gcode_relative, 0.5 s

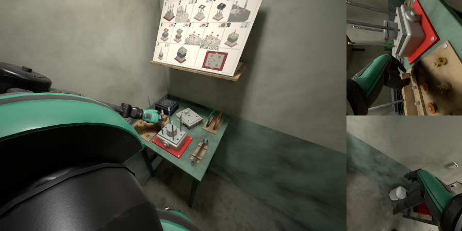R 377 -440 403, 0 0 -100, 100 0 0, 96, tips 15 -12 123, 21 106 124, 4 106 125, -13 107 122, -28 104 102. L 375 511 40, 58 25 -77, -46 89 -5, 9, tips 15 -29 125, 15 -64 125, 6 -44 75, -10 -40 66, -21 -39 60. Base. Head 45 39. Camera 85 60 553, 51 54 -66, 70 -71 -4

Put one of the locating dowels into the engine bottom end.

T2 G91 G1 X1.5 Y0.1 Z-9.3
